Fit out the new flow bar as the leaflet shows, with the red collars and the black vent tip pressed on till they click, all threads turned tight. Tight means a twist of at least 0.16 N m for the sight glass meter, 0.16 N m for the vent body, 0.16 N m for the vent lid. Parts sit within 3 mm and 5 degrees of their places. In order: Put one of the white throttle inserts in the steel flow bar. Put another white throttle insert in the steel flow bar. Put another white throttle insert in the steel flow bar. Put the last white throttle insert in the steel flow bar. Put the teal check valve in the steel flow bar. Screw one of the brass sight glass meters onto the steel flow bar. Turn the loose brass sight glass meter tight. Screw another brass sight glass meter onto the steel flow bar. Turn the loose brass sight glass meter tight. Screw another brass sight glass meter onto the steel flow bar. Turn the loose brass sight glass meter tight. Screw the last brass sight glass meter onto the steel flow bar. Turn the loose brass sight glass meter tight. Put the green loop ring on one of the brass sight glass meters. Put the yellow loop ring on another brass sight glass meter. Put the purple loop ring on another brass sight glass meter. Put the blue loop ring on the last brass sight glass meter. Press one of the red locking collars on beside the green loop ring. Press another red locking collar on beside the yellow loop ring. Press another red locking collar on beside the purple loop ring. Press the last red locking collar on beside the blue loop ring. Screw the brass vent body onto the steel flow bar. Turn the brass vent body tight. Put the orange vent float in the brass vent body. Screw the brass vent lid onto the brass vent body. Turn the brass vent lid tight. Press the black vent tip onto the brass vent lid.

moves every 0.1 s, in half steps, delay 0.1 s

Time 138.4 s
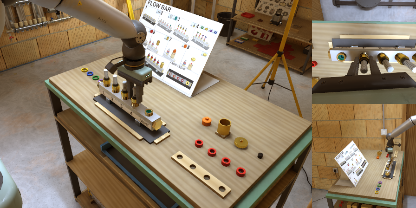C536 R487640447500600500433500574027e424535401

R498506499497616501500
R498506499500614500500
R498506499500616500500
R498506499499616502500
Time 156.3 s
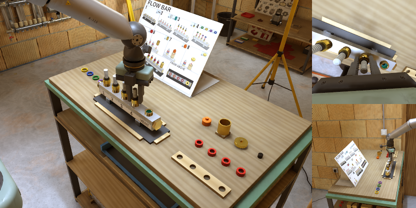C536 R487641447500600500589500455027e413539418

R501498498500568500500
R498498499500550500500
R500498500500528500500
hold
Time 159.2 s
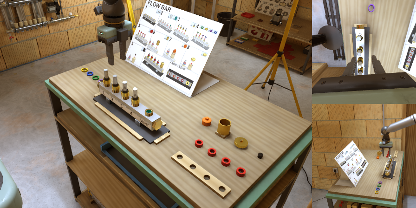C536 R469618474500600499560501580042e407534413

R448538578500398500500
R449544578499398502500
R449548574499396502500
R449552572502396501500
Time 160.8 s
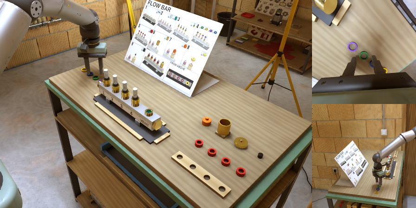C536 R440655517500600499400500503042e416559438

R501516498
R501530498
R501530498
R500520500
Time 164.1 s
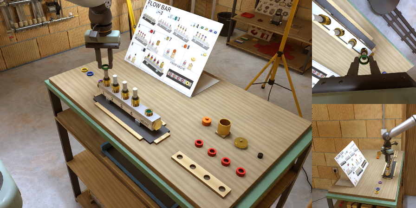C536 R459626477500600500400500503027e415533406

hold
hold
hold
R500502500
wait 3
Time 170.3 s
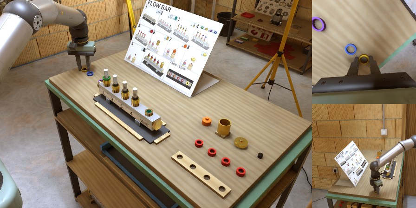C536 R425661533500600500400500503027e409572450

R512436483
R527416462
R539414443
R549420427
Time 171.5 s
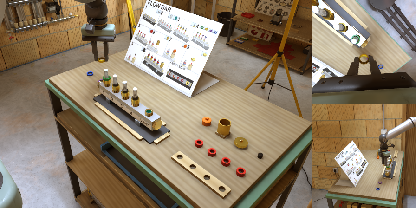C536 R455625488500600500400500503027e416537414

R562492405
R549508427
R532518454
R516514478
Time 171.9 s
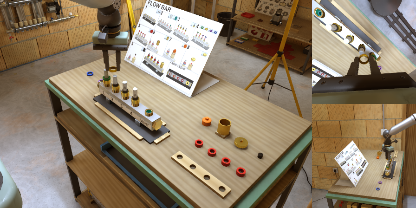C536 R467625470499600500400499503027e417532403

hold
hold
hold
R498504499
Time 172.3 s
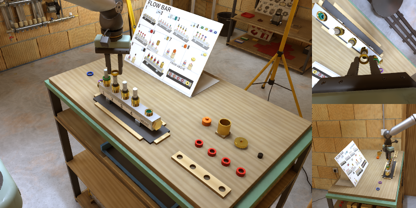C536 R468626468500600500400500503027e418532402

R497506501
R497510501
R500516500
R500524500
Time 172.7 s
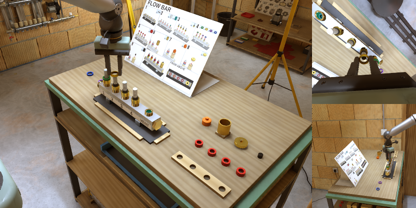C536 R468628468500600500400500503027e418532402

R500530500
R500532500
R500530500
R500524500e501504511
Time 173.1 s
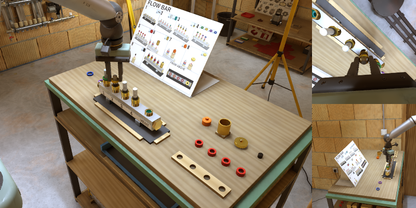C536 R468634468500600500400500503027e420534404

R500518500
R500512500
hold
hold
R500504500
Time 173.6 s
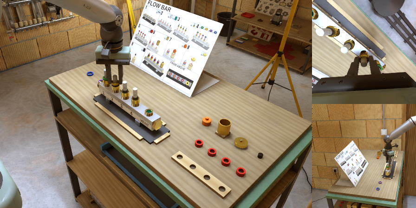C536 R468636468500600500400500503027e420534405

R500498500
hold
hold
R500500500
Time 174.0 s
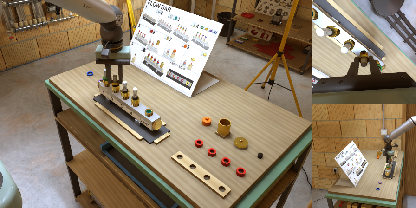C536 R468636468500600500400500503027e420534405

R500502500
R500506500
R500508500
R500506500
R500504500
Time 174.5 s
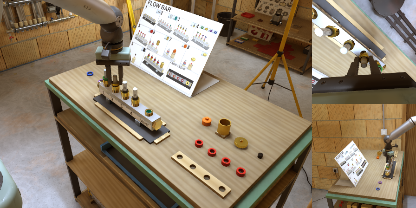C536 R468637468500600500400500503027e420534405

hold
R500502500
hold
hold
R500500500500500500511
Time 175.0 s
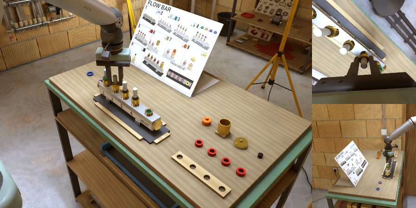C536 R468637468500600500400500503027e420534405

hold
hold
hold
R500496500
R497470501
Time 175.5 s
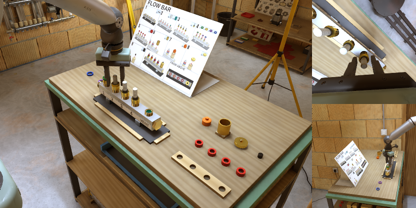C536 R468637468500600500400500503038e420534405

R496440507
R488424525
R479428546500502500504
R465460571500512500500
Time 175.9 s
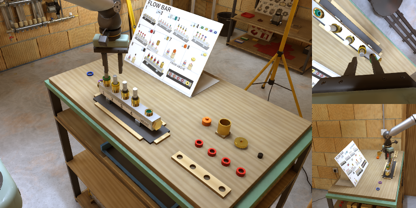C536 R466624472500600500400500503038e417532404

R455496586500526500500
R455534595500542500500
R456556589500554500500
R459574581500560500500
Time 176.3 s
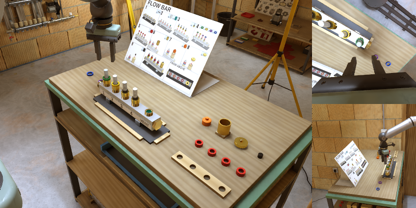C536 R458624488500600500402500522042e416537413

R463584574500558500500
R470592562500552500500
R476594549502544501500
R484580530503532499500
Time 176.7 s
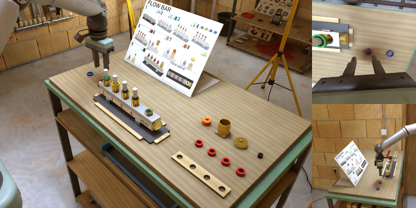C536 R449645505499600499423500564042e415548429

R493558515501522498500
R496530505
R499510502
hold
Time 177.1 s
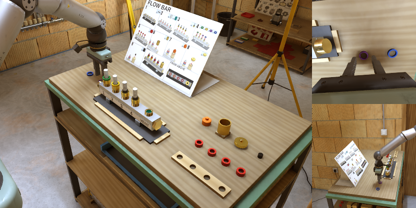C536 R448655509500600500432500574042e414555436

hold
R501514498
R499526497
R499528497
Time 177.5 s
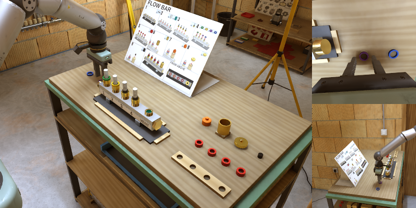C536 R448657508500600500432500573042e414555436

R500520500
hold
hold
R500500500500502500460
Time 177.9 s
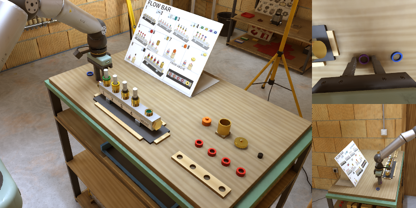C536 R448661508500600500432500573042e415557437

R500500500500502500460
R500500500500500500472
hold
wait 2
R501466496
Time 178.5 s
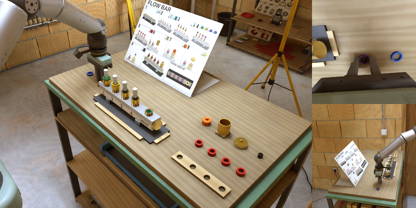C536 R448661508500600500432500574028e415557437

R504430493
R512400481
R521390469
R529392449
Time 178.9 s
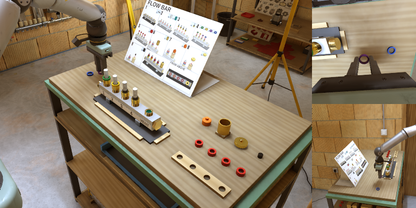C536 R450644505500600500432500574028e413550432

R539404433
R549424419
R555440408
R560458400
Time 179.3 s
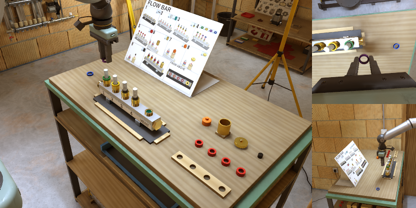C536 R459625490500600500432500574028e413539419

R561472396
R564492394
R560510400
R546526424
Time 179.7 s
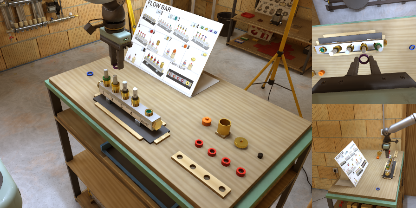C536 R472621467500600500432500574028e414532406

R528534452
R513522479
R504506495500500500500
R500500500
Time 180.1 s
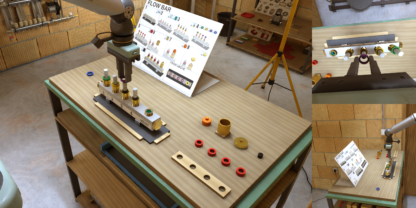C536 R478626458500600500432500574028e416531402

hold
R500502500
R500504500
R500506500
R498510499
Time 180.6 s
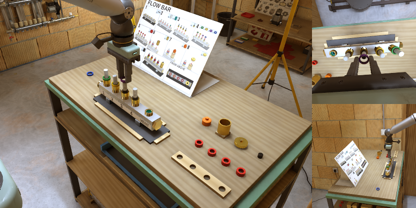C536 R478626458500600500432500574028e416531402

R498516499
R500524500
R500530500
R500532500
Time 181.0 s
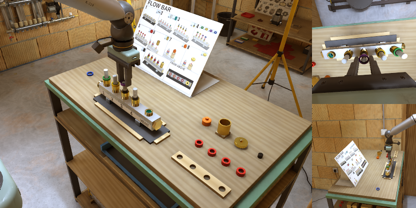C536 R477631458500600500432500574028e417532403

R500530500
R500524500
R500518500
hold
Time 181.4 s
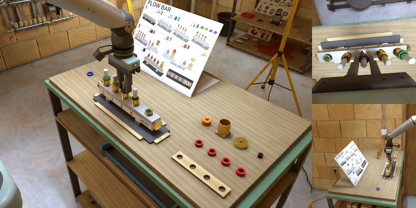C536 R477636458500600500432500574028e419533404

R500502500
hold
hold
R500500500500500500510
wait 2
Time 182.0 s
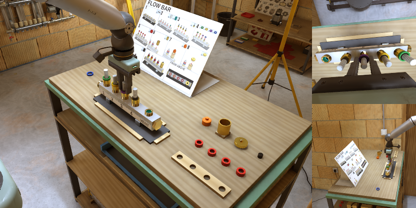C536 R477637458500600500432500574033e419534405

hold
R500482500
R499448502
R494420513
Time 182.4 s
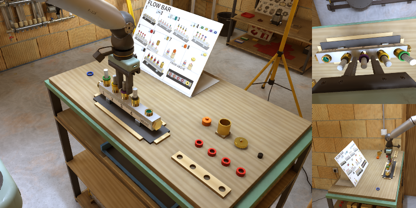C536 R477637458500600500432500574038e419533404

R482406530
R464418553500500500504
R445450579
R438488595
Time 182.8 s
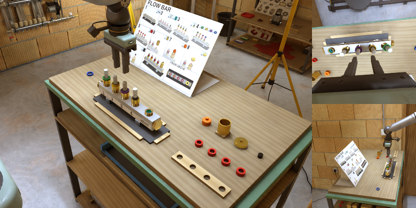C536 R473617464500600500433500574040e414530402

R434518601
R434536599
R435548597
R439556592
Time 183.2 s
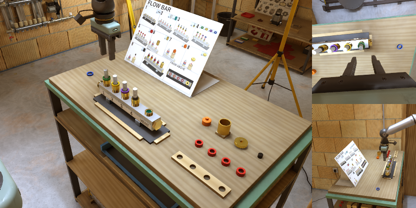C536 R459619485500600500433500574042e412535413

R439562590
R440568588
R443572585
R446576581
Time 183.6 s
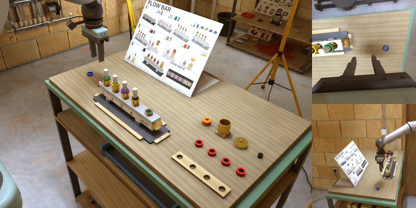C536 R446633506500600500433500574042e411545428

R448580578
R456576564
R471564543
R486542523
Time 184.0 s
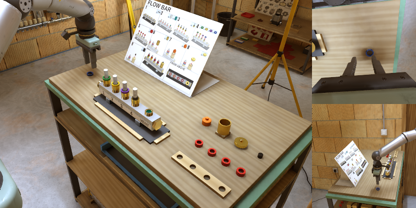C536 R434650522500600499433500574042e408559442

R495518509
hold
hold
hold
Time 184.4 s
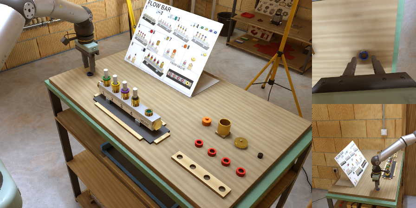C536 R433655525500600500433500574042e408563445

R501514498
R501526498
R500528500
R500520500
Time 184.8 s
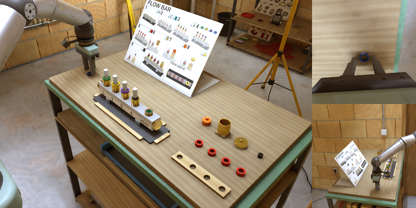C536 R433659525500600500433500574042e408564445

R498512499
hold
hold
R501500498500500500460
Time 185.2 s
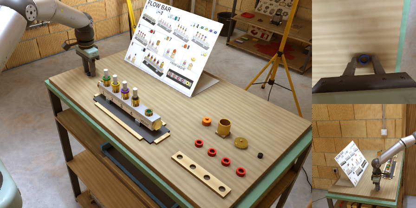C536 R432661525500600500433500574042e408565446

R500500500500500500460
R502500501500500500472
hold
hold
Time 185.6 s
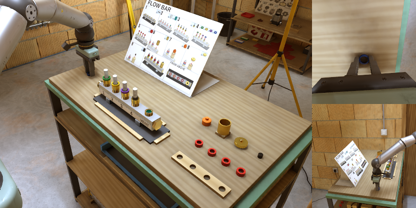C536 R433661525500600500433500574028e408565446

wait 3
R504466495
R509430486
R524408466
R539404445
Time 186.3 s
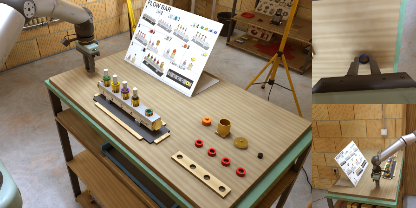C536 R433653524500600500433500574028e408561443

R553410427
R559424416
R562438411
R566446406
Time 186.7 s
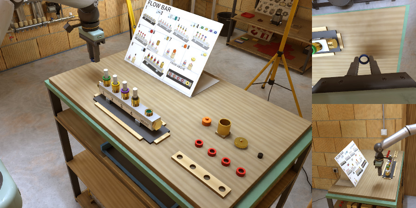C536 R444634509500600501433500574028e410546429

R569454403
R570462401
R572470401
R572476399
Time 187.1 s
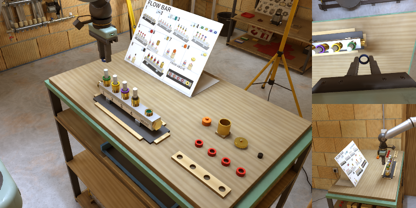C536 R459624487500600500433500574028e413536415

R573482398
R574490396
R573502398
R569512403
